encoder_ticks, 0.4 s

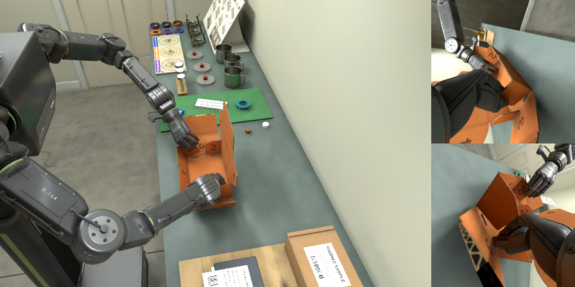R joints 53 34 -74 75 95 -41 -89, 568 -96 26, 43 8 -90, -20 98 0, 0, tips 13 35 104, 19 45 105, 3 44 105, -11 42 101, -23 42 91. L joints 48 49 -78 107 48 -30 -35, 501 102 63, 57 2 -82, -3 100 0, 0, tips 10 -35 103, 18 -44 105, 4 -45 105, -10 -39 102, -23 -41 92. Torso joints 831. Base. Camera 493 -759 889, 8 72 -69, 99 -13 -2
2647,2439,1203,2896,3133,1578,1031,0,13,35,104,19,45,105,3,44,105,-11,42,101,-23,42,91,2599,2609,1156,3269,2590,1704,1654,0,10,-35,103,18,-44,105,4,-45,105,-10,-39,102,-23,-41,92,831,0,0,2048

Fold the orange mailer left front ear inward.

2646,2437,1203,2893,3135,1576,1030,0,19,57,94,16,29,98,4,40,103,-10,37,99,-23,42,91,2640,2568,1113,3163,2702,1741,1564,0,17,-57,93,16,-29,98,4,-37,101,-10,-39,102,-24,-41,92,830,0,0,2048
